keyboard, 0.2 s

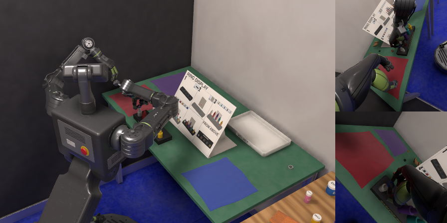R -146 1264 1762, -1 100 0, 64 0 77, 9, tips 17 30 106, 18 63 107, 6 45 65, -10 42 57, -21 41 52. L -330 1140 1872, -1 100 -1, -98 0 21, 36, tips 14 -22 124, 21 -72 125, 4 -73 125, -10 -38 59, -21 -38 54. Base. Camera 1347, 0 59 81, 100 -1 0

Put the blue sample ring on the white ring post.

R> f4 x9 L> x1
